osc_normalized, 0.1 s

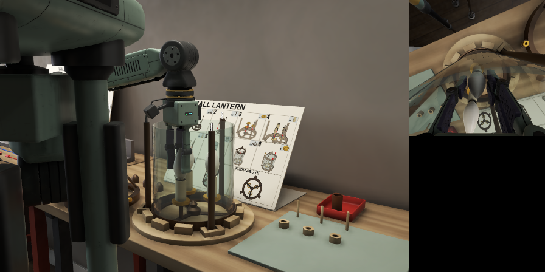R 455 -189 152, 0 0 -100, 80 60 0, 40. Base. Camera -378 -348 367, 98 12 -18, 12 -99 0

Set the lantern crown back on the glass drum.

[0.000, 0.001, 0.074, 0.000, 0.000, 0.000, 0.20, 0.000, 0.000, 0.000]
